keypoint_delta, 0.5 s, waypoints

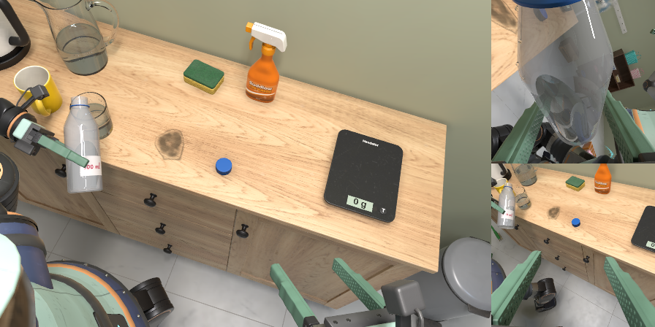R 123 479 108, -27 64 72, 96 22 16, 80. L -273 710 375, 89 25 -39, 7 -91 -42, 64. Camera 804, 7 88 48, 100 -8 0

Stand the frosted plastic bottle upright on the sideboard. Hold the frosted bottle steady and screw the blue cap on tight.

L502469490499562508493520552
